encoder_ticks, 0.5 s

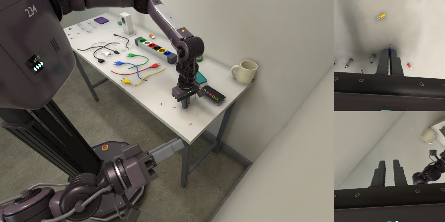R joints -23 46 6 128 -18 3 -4, 501 -169 1064, 78 62 -4, -43 49 -76, 15. L joints 78 34 -102 82 -70 -7 87, 507 177 813, 0 -1 -100, -77 -63 1, 3. Torso joints 750. Camera 523 -361 1416, -12 63 -77, 99 13 -5
1788,2573,2112,3509,1842,2085,2003,15,2940,2436,889,2978,1249,1972,3033,3,750

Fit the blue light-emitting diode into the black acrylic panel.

1804,2564,2083,3502,1857,2090,1961,15,2946,2440,893,2986,1241,1974,3037,4,750
